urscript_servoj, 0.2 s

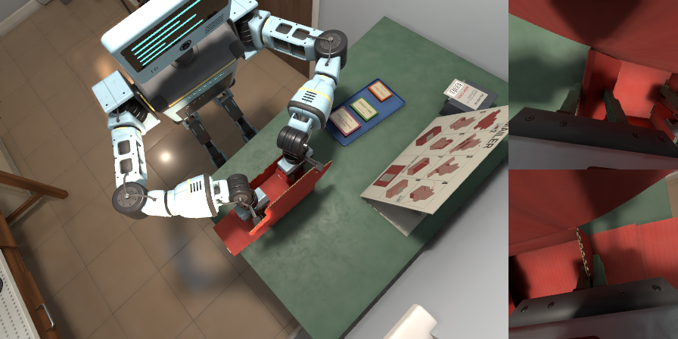R joints 122 27 -100 94 74 -73 67, 594 -107 17, 32 2 -95, 5 -100 0, 2. L joints 126 25 -96 92 89 -81 71, 561 85 67, 14 -5 -99, 6 -100 6, 42. Torso joints 367. Base. Camera 797 -94 966, -36 7 -93, 58 80 -16
servoj([2.1227, 0.4754, -1.7402, 1.6364, 1.2885, -1.2733, 1.1742]) # right
rq_move(250) # right
servoj([2.2039, 0.4308, -1.6784, 1.6029, 1.5556, -1.4058, 1.2421]) # left
rq_move(158) # left
set_torso([0.367])
set_base([0.000, 0.000, 0.0000])

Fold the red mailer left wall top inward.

servoj([2.1048, 0.4774, -1.7435, 1.6264, 1.2936, -1.2548, 1.1646]) # right
rq_move(255) # right
servoj([2.1832, 0.3836, -1.7304, 1.5724, 1.5235, -1.3943, 1.2674]) # left
rq_move(163) # left
set_base([0.000, 0.000, -0.0005])
